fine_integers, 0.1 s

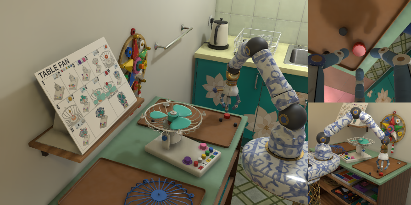R 393 -385 69, 0 0 -100, 2 -100 0, 48, tips 0 -32 147, 28 16 146, -28 16 147. Base. Camera 95 1341 1007, 35 -81 -47, -91 -41 2
39268,-38501,6926,-31400,-246,31,4777,0,-3169,14668,2779,1580,14637,-2768,1605,14660,0,0,0

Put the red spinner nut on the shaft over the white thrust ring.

39330,-38442,6816,-31428,-239,2,4737,0,-3169,14673,2800,1608,14674,-2780,1616,14708,4,11,1
